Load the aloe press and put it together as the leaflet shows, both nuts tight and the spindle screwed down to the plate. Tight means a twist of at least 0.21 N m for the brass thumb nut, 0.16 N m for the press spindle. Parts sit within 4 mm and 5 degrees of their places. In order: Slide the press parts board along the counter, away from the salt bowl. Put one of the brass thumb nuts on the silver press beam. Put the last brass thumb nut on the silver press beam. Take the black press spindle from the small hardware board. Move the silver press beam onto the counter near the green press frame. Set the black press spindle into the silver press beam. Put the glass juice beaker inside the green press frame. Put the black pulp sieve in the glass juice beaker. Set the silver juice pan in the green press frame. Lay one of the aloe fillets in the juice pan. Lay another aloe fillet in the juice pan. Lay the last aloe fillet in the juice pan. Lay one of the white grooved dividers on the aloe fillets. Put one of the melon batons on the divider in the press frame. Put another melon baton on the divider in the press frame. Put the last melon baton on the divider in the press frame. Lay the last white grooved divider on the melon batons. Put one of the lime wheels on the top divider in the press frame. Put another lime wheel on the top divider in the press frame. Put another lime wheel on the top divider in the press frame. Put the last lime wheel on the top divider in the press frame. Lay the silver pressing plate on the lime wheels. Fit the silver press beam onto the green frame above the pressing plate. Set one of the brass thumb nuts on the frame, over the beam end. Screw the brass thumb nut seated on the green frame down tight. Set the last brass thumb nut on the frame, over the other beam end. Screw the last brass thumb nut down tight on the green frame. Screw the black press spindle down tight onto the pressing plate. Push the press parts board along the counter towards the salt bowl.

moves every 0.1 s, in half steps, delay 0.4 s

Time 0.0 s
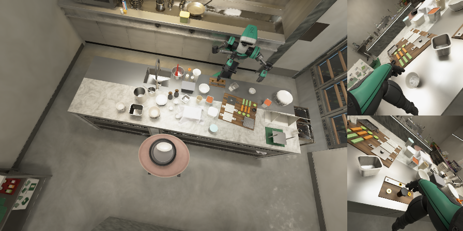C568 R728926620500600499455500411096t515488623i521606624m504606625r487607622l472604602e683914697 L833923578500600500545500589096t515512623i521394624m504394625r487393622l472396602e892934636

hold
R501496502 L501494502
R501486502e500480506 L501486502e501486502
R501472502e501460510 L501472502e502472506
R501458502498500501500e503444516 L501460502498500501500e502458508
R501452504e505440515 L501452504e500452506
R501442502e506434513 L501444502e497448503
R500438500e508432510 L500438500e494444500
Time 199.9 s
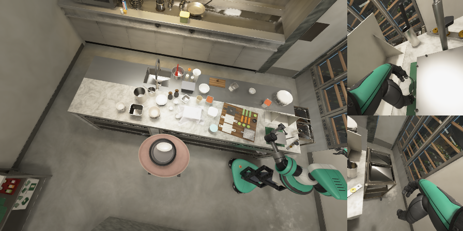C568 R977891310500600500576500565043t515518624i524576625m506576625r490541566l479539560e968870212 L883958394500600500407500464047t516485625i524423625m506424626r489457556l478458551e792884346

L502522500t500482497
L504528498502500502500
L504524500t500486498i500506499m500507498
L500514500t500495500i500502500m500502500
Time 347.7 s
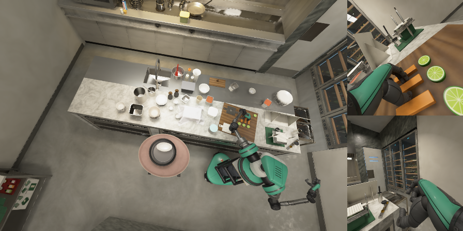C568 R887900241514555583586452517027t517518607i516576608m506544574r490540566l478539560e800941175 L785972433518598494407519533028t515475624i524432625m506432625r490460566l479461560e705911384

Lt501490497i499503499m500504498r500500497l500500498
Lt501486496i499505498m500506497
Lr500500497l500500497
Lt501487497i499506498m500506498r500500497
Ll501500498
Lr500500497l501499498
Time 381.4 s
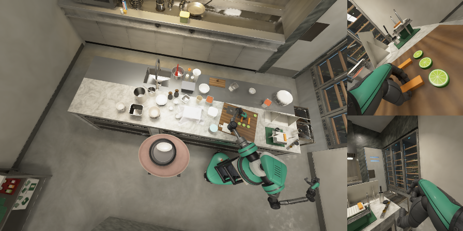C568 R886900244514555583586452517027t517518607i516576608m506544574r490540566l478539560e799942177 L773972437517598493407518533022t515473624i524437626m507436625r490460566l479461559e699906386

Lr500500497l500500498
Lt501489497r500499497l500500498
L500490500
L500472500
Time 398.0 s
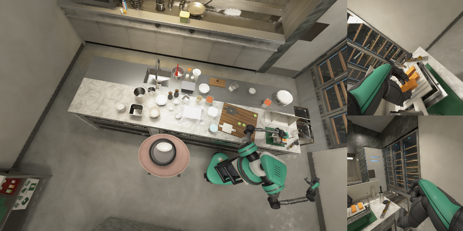C568 R886900244514555583586452518027t517518607i516576608m506544574r490540566l478539560e799942177 L867935362520596517403517519020t515472624i524438626m506437625r490457556l478458551e756914377

hold
hold
L502510499499492503500
L505522497498486504500
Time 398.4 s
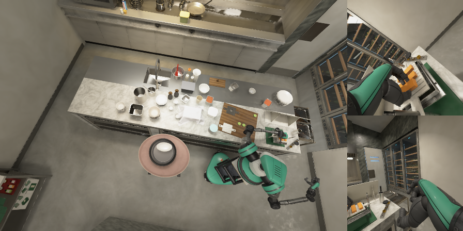C568 R886900244514555583586452518027t517518607i516576608m506544574r490540566l478539560e799942177 L867937361520596517403517519020t514472624i524438626m506437625r490457556l478458551e755915377

L504528495498488504500
L502526496t501491498i499505499m500505498
L500516500t500497499i500502499m500502499e498500501
Lt500501500i500499500m500499500
Lt500501500i500498500m500498500
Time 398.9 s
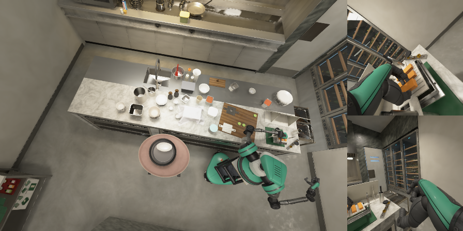C568 R886900244514555583586452518027t517518607i516576608m506544574r490540566l478539560e799942177 L868939361518597517402516514020t514472624i524438626m506437625r490457556l478458551e756916376

Lt500501500i500498500m500498500
hold
Li500499500m500499500
hold
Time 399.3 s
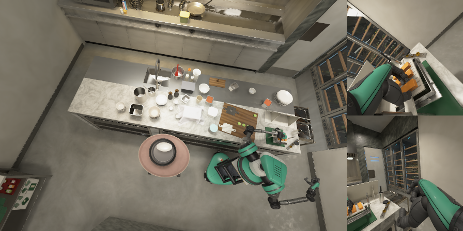C568 R886900244514555583586452518027t517518607i516576608m506544574r490540566l478539560e799942177 L868943361517597517402515512022t514474624i524438625m506436625r490457556l478458551e756916376

hold
L500482500
L500462500t501499500i500498500m500499500r500500503l501502502
L500434500r500501504l501503503
L500420500r500502507l501502506
L500410500r500500504
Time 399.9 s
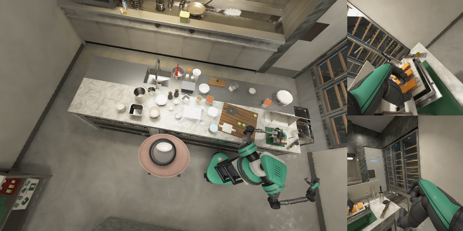C568 R886900244514555583586452518027t517518607i516576608m506544574r490540566l478539560e799942177 L868943361517597517402515512025t514474624i524435626m506434625r490457556l478458551e756916376

L500418500r500500503l500500503
L500434500r500500502l500500502
L500456500r500500502
L500476500r500500502l500500502
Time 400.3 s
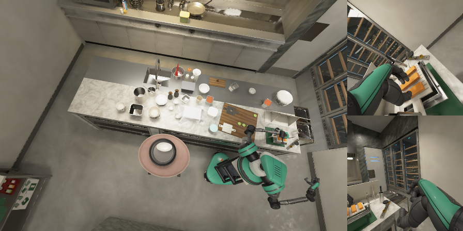C568 R886900244514555583586452518027t517518607i516576608m506544574r490540566l478539560e799942177 L868932361517597517402515512026t515474624i524433626m506433625r490459560l479461555e758912377

hold
Lr500501501
Ll501500500
hold
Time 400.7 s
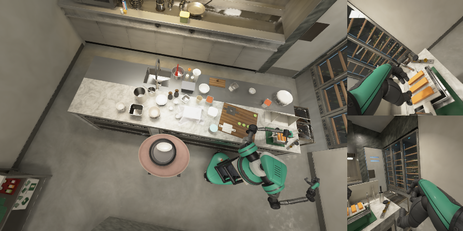C568 R886900244514555583586452517027t517518607i516576608m506544574r490540566l478539560e799942177 L868918361517597517402515512026t515474624i524433626m506433625r490459564l478461558e761907377

Lt500501500i500498500m500501500
Lt500509502i499488502m500509494
Lt500522502i497475502m499519478
L500500500t501530500i496469499m499520462
Lt501529497i493475496m500513463
Lm501504477
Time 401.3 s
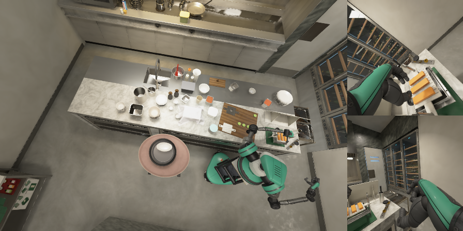C568 R886900244514555583586452518027t517518607i516576608m506544574r490540566l478539560e799942177 L868917361517597517402515512026t515474624i524433626m506433625r490460566l479461560e761906377

Lt500508498i496495498m501501491
Lm501500495
Lm500499496
R503500510i500501500 L496494505500498500500t500495501i500505501
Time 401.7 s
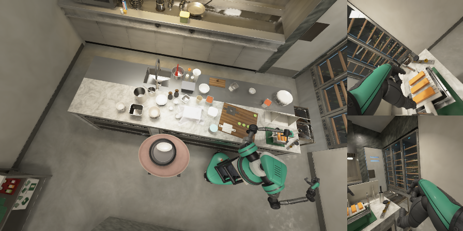C568 R886900244514555583586452518027t517518607i516576608m506544574r490540566l478539560e799942177 L868917361517597517402515512061t515504625i519399626m505456587r490460566l479461560e761906377

R508500525497500502500 L487486514498496501500t500490501i500511501
R516502551493498504500 L471482533497492502500t500488501i500512501
R522502573491498505500 L450490557496486505500t500489499i500512495e459490529
R526504592491498505500 L433500576494482506500t500490494i500513487
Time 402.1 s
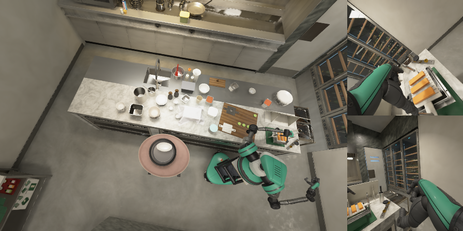C568 R886900244514555583586452518027t517518607i516576608m506544574r490540566l478539560e799942177 L868917361517597517402515512071t515512623i515395624m506457576r490460566l479461560e761906377

R526504603490498506500 L423504587494478506500t500488486i501513483
R520504609488498507500 L421506590492478507500t500489484i500506490
R512504611487498505500 L420506589492478507500t499496491i500503495
R500504611489498504500 L421510588491478505500t500498496i500499500
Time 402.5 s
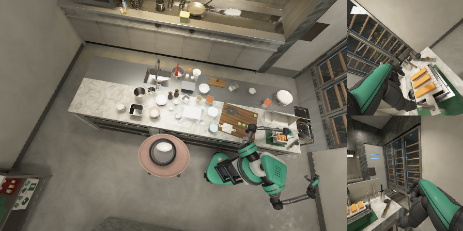C568 R889901253511558581587455520027t517518607i516577608m506544574r490540566l478539560e805938177 L862915367515598516401514507051t516499624i515410624m506456575r490460566l479461560e757905380

R487504612491498505500 L420516586491478505500t500498500i500502499m500500499
R478504613491498505500 L419522587491478505500t500498498i500501499
R473502613490498503500 L419528584491478505500t500499500i500501500
R472502611490498503500 L420536581493478504500t501495498i501504499m500501498r500500498l500499498e422486509
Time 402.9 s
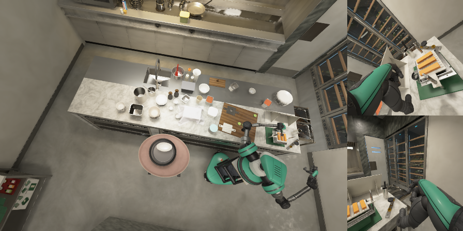C568 R893902274507565576588461526027t517518607i516577608m506544574r490540566l478539560e819930182 L847916384509599513401510491031t516485609i516422609m506456575r490460566l479461560e742905386

R472502611489498504500 L422542580493478504500t500501500i500501500m500500501r500500501l500499500
R469502609490498506500 L425550578493480504500t500497499i500503499m501500500r500500499l500500499
R465504606491498505500 L429560574493482504500t500501499i500498500m500500501r500500501l500500501
R457506604490498503500 L434566566493484504500i500498500
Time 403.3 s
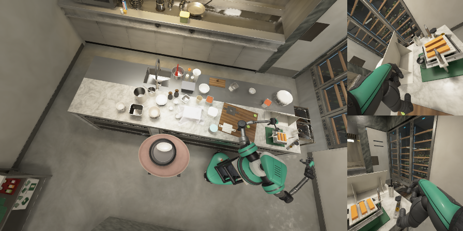C568 R890903296503570571589466530027t517518607i516577608m506544574r490540566l478539560e829929196 L830920401505600508403507476029t516483608i516424608m506456574r490460566l479461560e726905389

R447504600489498504500 L441568558494484501500
R438502592487498505500 L453558546494486501500t500501500
R428504584487498505500 L467544531497490502500
R420506577487498505500 L481526518
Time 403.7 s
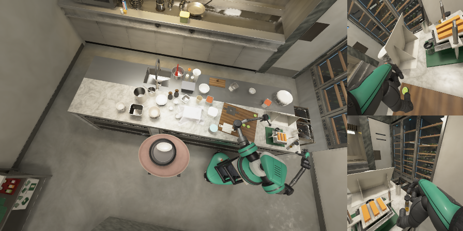C568 R883904318499575566590472534027t517518607i516577608m506544574r490540566l478539560e835927214 L815930417501600504408503462025t516481607i516426607m506456574r490460565l478461559e712902390

R413506569485496506500 L492512507500498500500
R409504562485496506500e499470561
R405506560486496504500e508450546
R409508562486498504500e508444549
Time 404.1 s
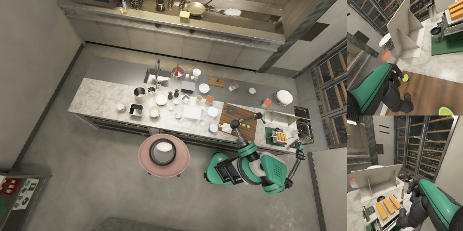C568 R871905337495580559590478537027t517518607i516577608m506544574r490540566l478539560e836924232 L806942426500600500412500453027t516482606i516424607m506456574r490460566l478460559e704901389

R415512568485496506500e492454565
R425516578483496507500
R434518589485496506500
R447522591486496504500e466448580
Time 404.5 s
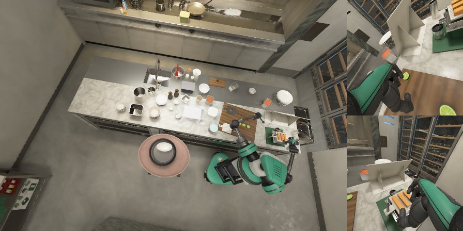C568 R853907350491586551590485541027t517518607i516577608m506544574r490540566l478539560e836918244 L805944427500600500412500453027t516482606i516424607m506456574r490460566l478460559e704901389

R457522585488496503500e471434566
R470516568490498503500e476434551
R478512550495498503500e480448537
R489508529497500502500e485468522
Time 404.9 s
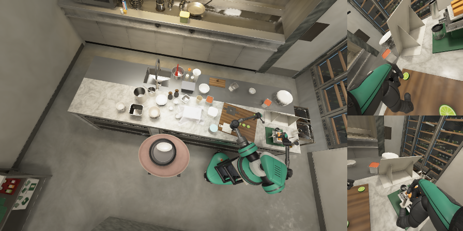C568 R837910365486590541589494545027t517518607i516577608m506544574r490540566l478539560e832910259 L805943427500600500412500453027t516482606i516424607m506456574r490460566l478460559e704900389

Re493486508
R499498503
R502500499
hold
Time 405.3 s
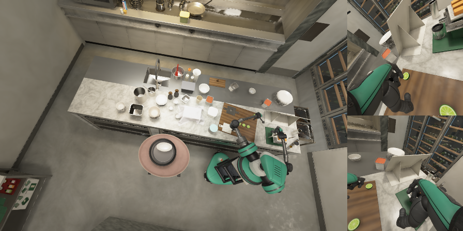C568 R830915379483593533588499547027t517518607i516577608m506544574r490540566l478539560e827898270 L805944427500600500412500453027t516482606i516424607m506456574r490460566l478460559e704901389

hold
hold
B500500503
B500498511
B500496523
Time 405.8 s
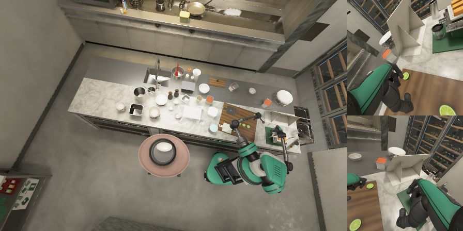C568 R829915381483593533588500547027t517518607i516577608m506544574r490540566l478539560e825896272 L805944427500600500412500453027t516482606i516424607m506456574r490460566l478460559e704900389

B499494535
B499493547
B499491558
B500489567
B500488574
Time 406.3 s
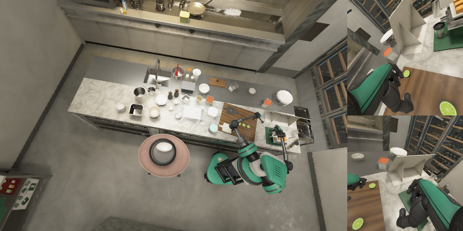C568 R826915383482593532587500549027t517518607i516577608m506544574r490540566l478539560e826896274 L800944429500600500413500450027t516482606i516424607m506456574r490460566l478460559e700900387

B500487580
B500486583
B499486584
B499487583
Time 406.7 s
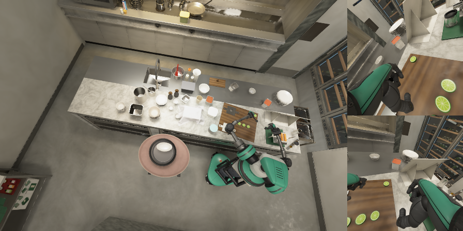C568 R809915391477593529579500562027t517518607i516577608m506544574r490540566l478539560e825896283 L776944432500600500422500437027t516482606i516424607m506456574r490460566l478460559e684900376

B499487581
B500487576
B500489568
B500491559
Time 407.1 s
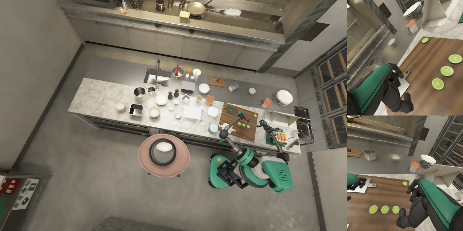C568 R782915398471593523563500578027t517518607i516577608m506544574r490540566l478539560e822896296 L741944431500600500438500421027t516482606i516424607m506456574r490460566l478460559e664900355

B500492549
B500494538
B500496526
B499498513
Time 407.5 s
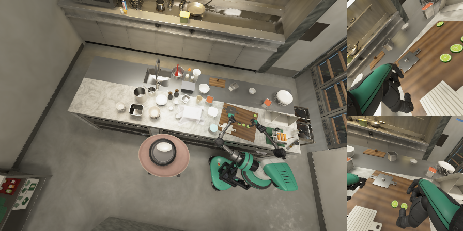C568 R759915399467593517547500588027t517518607i516577608m506544574r490540566l478539560e817896308 L712943423500600500454500411027t516482606i516424607m506456574r490460566l478460559e650900332

hold
hold
hold
hold
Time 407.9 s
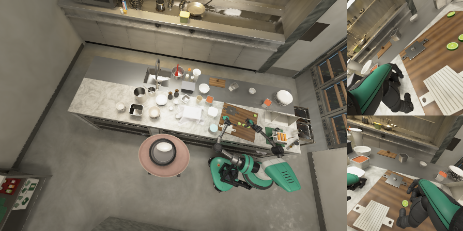C568 R742915398465593513534500594027t517518607i516577608m506544574r490540566l478539560e813896314 L693943415500600500467500406027t516482606i516424607m506456574r490460566l478460559e644900319

E495500
E474500
E442500
E409500
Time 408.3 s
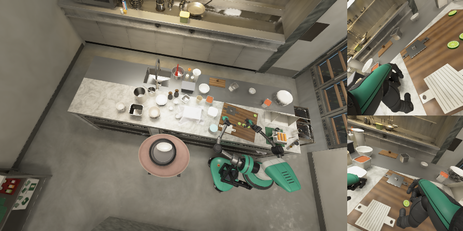C568 R741915397465593512534500594027t517518607i516577608m506544574r490540566l478539560e813896314 L692944415500600500467500406027t516482606i516424607m506456574r490460566l478460559e644900318

E391500
E393500
E416500
hold
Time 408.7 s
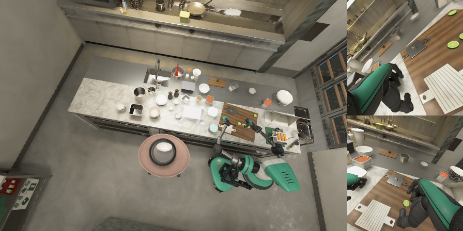C568 R742915397465593512534500594027t517518607i516577608m506544574r490540566l478539560e813896314 L692943415500600500467500406027t516482606i516424607m506456574r490460566l478460559e644900318

hold
hold
hold
hold
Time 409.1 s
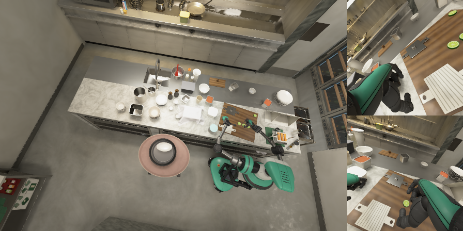C568 R742915397465593512534500594027t517518607i516577608m506544574r490540566l478539560e813896314 L692944415500600500467500406027t516482606i516424607m506456574r490460566l478460559e644900318

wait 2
R499516496e506500500 L497518493
R498536494e516500498 L492538486
R497560493e521500498 L487564477500502500500
R494576490e521500498 L486580475
